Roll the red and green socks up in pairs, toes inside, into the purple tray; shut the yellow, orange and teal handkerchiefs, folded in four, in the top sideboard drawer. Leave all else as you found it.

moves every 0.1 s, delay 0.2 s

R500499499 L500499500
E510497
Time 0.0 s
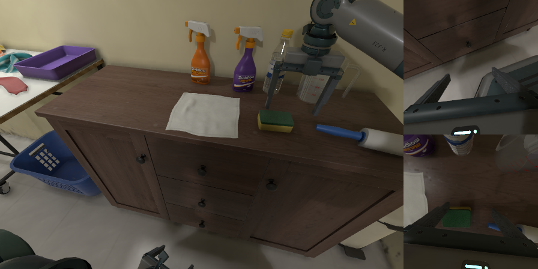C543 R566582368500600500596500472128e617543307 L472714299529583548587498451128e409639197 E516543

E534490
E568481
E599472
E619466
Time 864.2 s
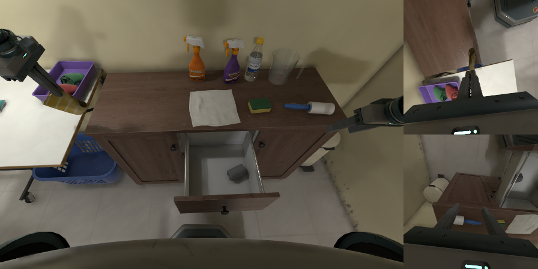C556 R619629344494593536400494498070e664551246 L372611371502599513490514401003e340559284 E500556

hold
hold
hold
hold
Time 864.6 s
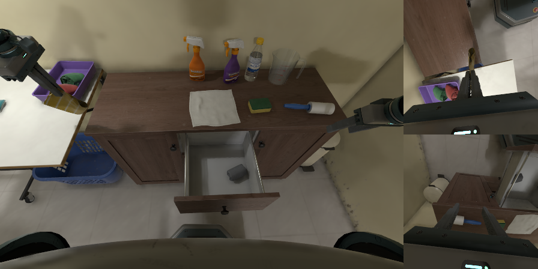C556 R619629344494593536400494498070e664551246 L372611371502599513490513401003e340559284 E500556

hold
hold
hold
hold
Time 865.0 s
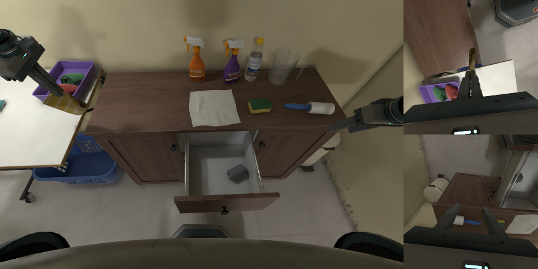C556 R619629344494593536400494498070e664551246 L372611371502599513490513401003e340559284 E500556

hold
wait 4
L508499497
L518499494500501500500
L532499491500502500500
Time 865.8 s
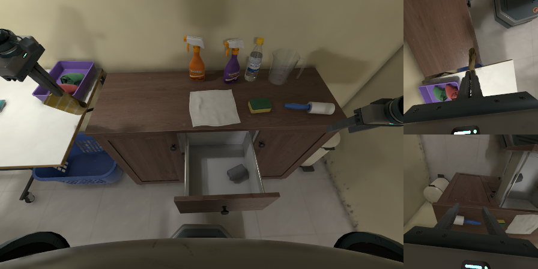C556 R619629344494593536400494498070e664551246 L373611370502599513490514401003e340559284 E500556

L542499489
L548499488499502500500
L550499487499502500500
L550499487499503500500
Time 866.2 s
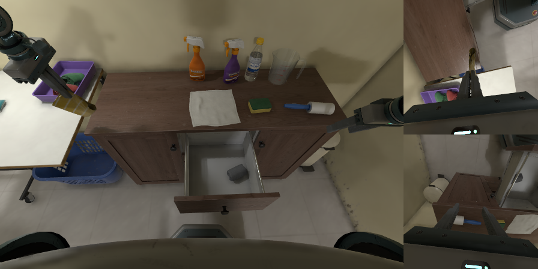C556 R619629344494593536400494499070e664551246 L386611367502599514489514402003e341560287 E500556

L550499488
L549499488499503499500
L549500488e516504525
L550500488500503500500e518503527
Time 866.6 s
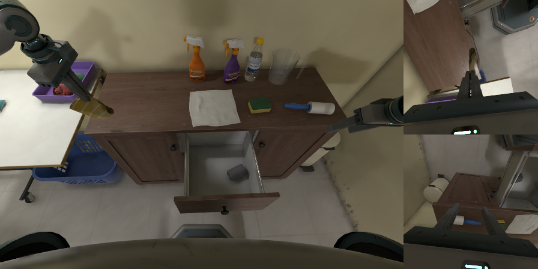C556 R619629344494593536400494499070e664551246 L405611363502599513485513402003e345562294 E500556

L550500489e520502529
L550500489499502500500e522506530
L550499489499502499500e525506531
L550499490499503499500e528506532
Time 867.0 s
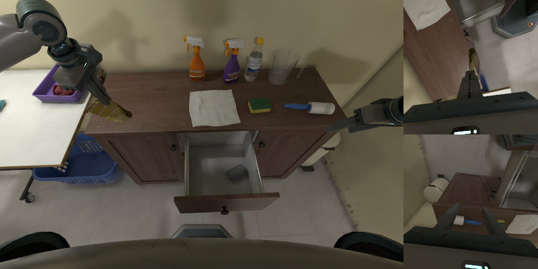C556 R619629344494593536400494499070e664551246 L423611359502599513483513402003e352563303 E500556

L550500490e531505533
L550500490500503500500
L550500490500503500500e532496532
L550500491e534490532
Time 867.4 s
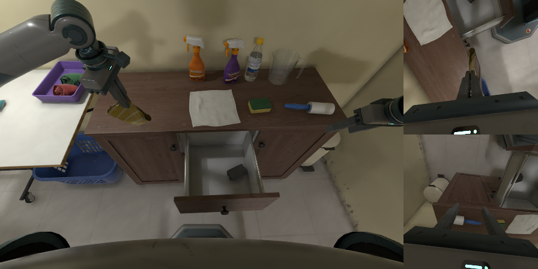C556 R619629344494593536400494499070e664551246 L438611356502599512480512403003e362565315 E500556

L550500492499502500500e537491532
L550501492499502499500
L550502492499502499500
L549503493500502499500e543498527
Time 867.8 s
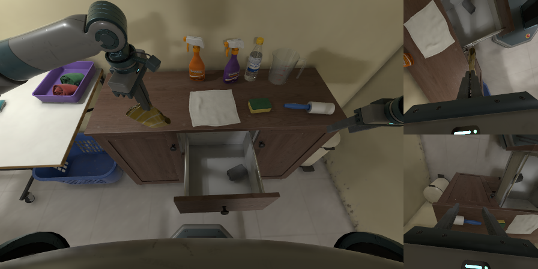C556 R619629344494593536400494499070e664551246 L456612354502599511478512403003e374563326 E500556

L550503493500502500500e541490526
L549503493500502500500e542489524
L549504493500502500500e544494522
L549506493500503499500
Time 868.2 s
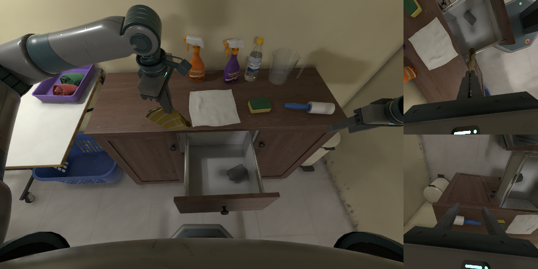C556 R619629344494593536400494499070e663551246 L474613352502599511476511404003e389561335 E500556

L549507494
L549509493500502500500
L548511493500503500500
L542518494500503500500
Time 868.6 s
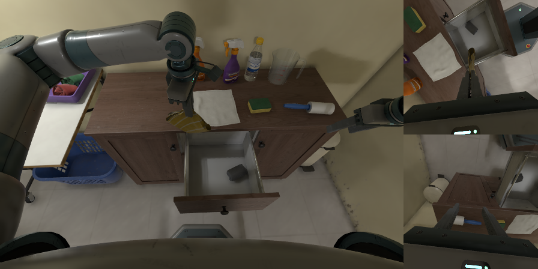C556 R618629344494593536400494499070e663551246 L491616350503599511473511404003e406561341 E500556

L532527495500503499500
L519537496501502499500
L508545497
L501549498502501499500
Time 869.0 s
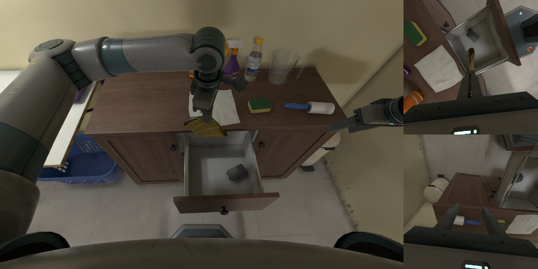C556 R618630344494593536400494499070e663551246 L504625348503599510470511405003e417567343 E500556

L499548499502500499500
L499541499502500499500
L499531499
L499518499
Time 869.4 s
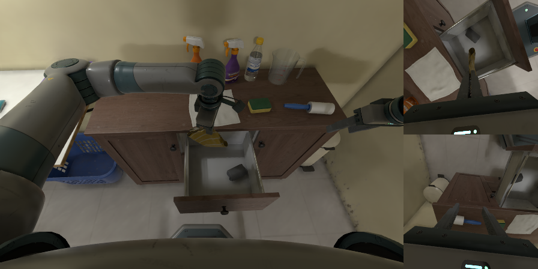C556 R618629344494593536400494498070e663551246 L505641348504599512470513405003e417578341 E500556

hold
hold
hold
hold
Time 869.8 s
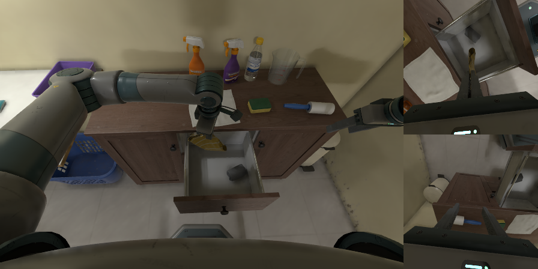C556 R618629344494593536400494498070e663551246 L504646348504599513470513406003e417581340 E500556

hold
hold
L498499499
hold
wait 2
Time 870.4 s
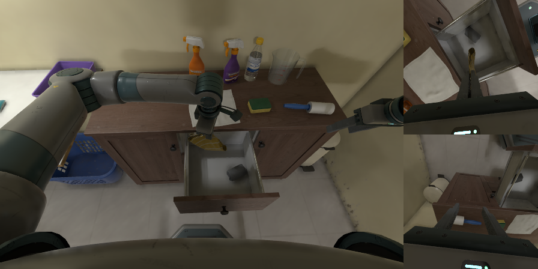C556 R618629344494593536400494498070e663551246 L504646348504599513470513406003e416581340 E500556

L500504499502500499500
L500510500
L500518501504500499500
L500523503505500499500
L500527504506500498500
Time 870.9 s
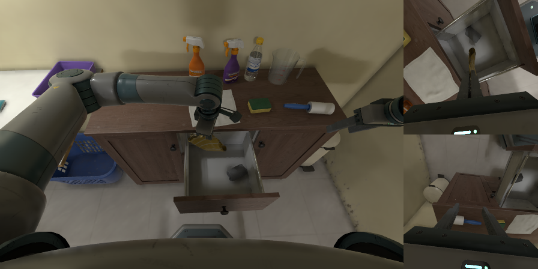C556 R618629344494593536400494498070e663551246 L504649348505599515470516406003e416583339 E500556

L501528505506500498500
L501529504505501498500
L501528504506501498500
L501528505506500498500
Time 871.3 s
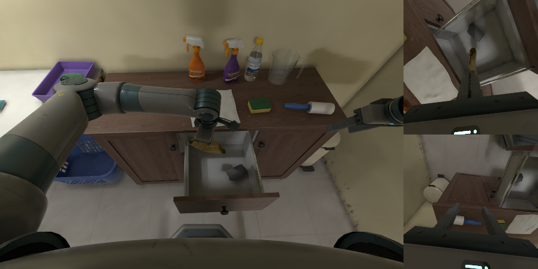C556 R618629344494593536400494498070e663551246 L505658350506598521470522407003e416589337 E500556

L501528505506500498500
L501528506506500498500
L501528506506500498500
L502528507506500498500e501515493
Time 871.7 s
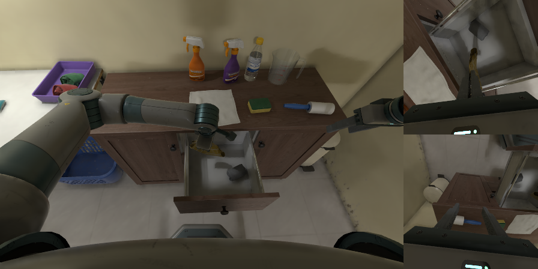C556 R618629344494593536400494498070e663551246 L506668352508596527471528409003e415595334 E500556

L502527507506500498500
L501528504505500498500
L500528501505500498500
L498527496
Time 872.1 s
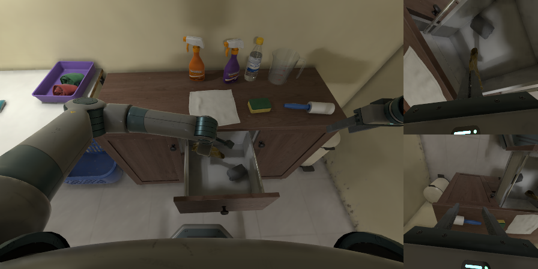C556 R618629344494593536400494498070e663551246 L506678355510594533471535411003e416601332 E500556

L496526491503501499500
L495525486
L494524484500500500500
L495519486
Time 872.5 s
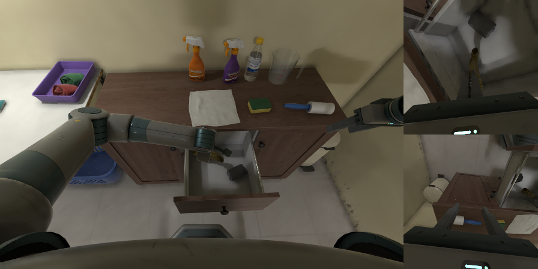C556 R618629344494593536400494498070e663551246 L506688353512592537471539412003e415607328 E500556

L496514488499500500500
L497508492
hold
hold
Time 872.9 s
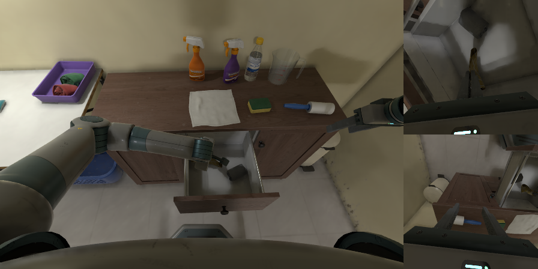C556 R618629344494593536400494498070e663551246 L504695349512592536472538412003e414611325 E500556

hold
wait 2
L499501497499500500500
L498504493498500500500
L496508488497500501500
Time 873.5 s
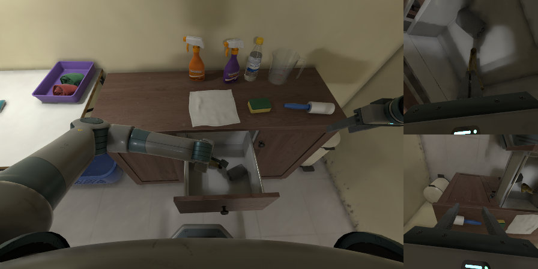C556 R618629344494593536400494498070e663551246 L504696348512593536471538412003e414611325 E500556

L494511485496500502500
L494513483495500502500
L494514483494500502500
L495515482493500502500
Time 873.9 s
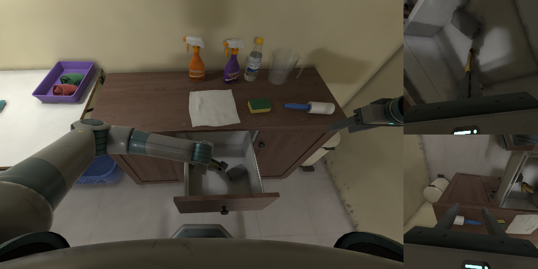C556 R618629344494593536400494498070e663551246 L503699344510594532471534410003e414613324 E500556

L494515483492500502500e504502500
L494516483491500503500
L494516485491500503500
L495517485491500503500
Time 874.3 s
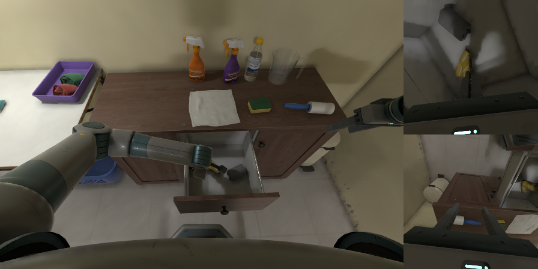C556 R618629344494593536400494498070e663551246 L501704339508597524470525408003e415614323 E500556

L495517487491500502500
L496515490493500502500
L497512493495500501500
L499507495497500501500
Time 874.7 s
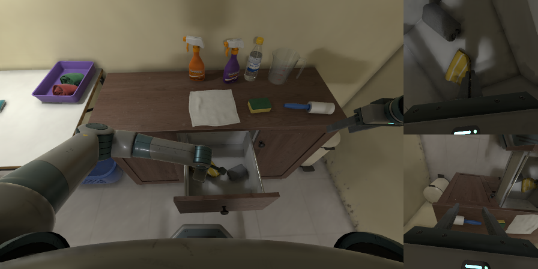C556 R618629344494593536400494498070e663551246 L499710334504599513470514406003e417615322 E500556

hold
hold
hold
L498500498499500500514
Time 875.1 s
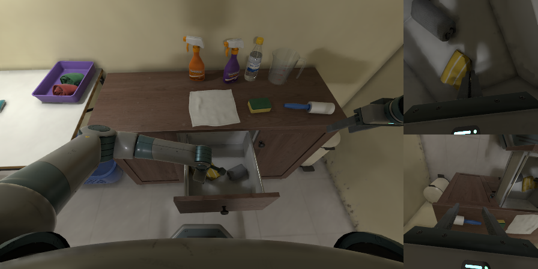C556 R618629344494593536400494498070e663551246 L499713333503599510470510405003e418616322 E500556

L498500496498500500519
L497499494497500501500
L497499492496500501516
L496498491496500502500
